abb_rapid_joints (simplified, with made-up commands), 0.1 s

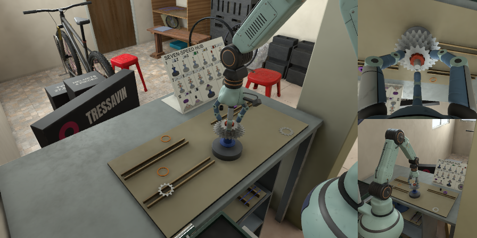R joints 0 23 117 0 35 -69, 434 4 974, 1 0 -100, 35 94 1, 61, tips 0 -39 146, 33 19 146, -34 20 146. Torso joints 319. Base. Camera -4 570 1490, 65 -50 -58, -63 -77 -4
MoveAbsJ [-0.5,23.0,116.8,0.2,35.4,-69.4], v10, fine, tool0;
g_MoveTo 61.2;
Set_thumb [0.0,-38.5,146.3];
Set_index [33.3,18.9,146.2];
Set_middle [-33.7,19.6,146.1];
Set_torso [318.8];
Set_base [0.0,0.0,0.0];

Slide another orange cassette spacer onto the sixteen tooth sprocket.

MoveAbsJ [-0.5,22.1,116.7,0.2,36.4,-69.4], v40, fine, tool0;
g_MoveTo 61.6;
Set_thumb [0.0,-38.9,146.5];
Set_index [33.6,19.2,146.2];
Set_middle [-33.9,19.3,146.2];
